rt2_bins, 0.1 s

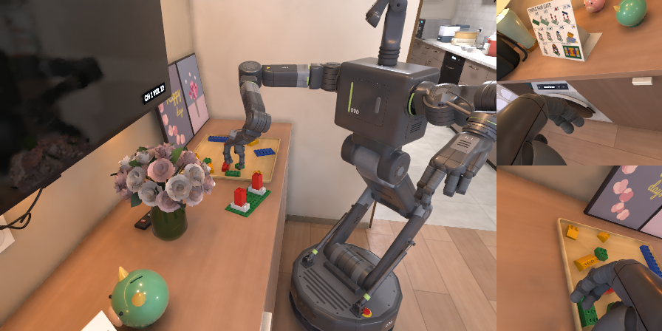R 458 -259 132, 2 -1 -100, 21 -98 1, 46, tips 15 16 124, 24 77 126, 6 77 125, -10 39 64, -21 38 58. L 360 419 328, 0 0 -100, -100 0 0, 77, tips 15 0 124, 24 -93 126, 6 -93 125, -10 -40 66, -21 -39 60. Base. Camera 983 671 692, -47 -75 -47, -84 54 0

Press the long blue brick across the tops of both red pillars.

0 121 110 128 127 128 119 136 128 128 128 128 128 128 128 128 128 128 128 128 128 128 128 128 128 128 128 128 128 50 128 128 128 128 128 128 128 128 128 128 128 128 128 128 128 128 128 128
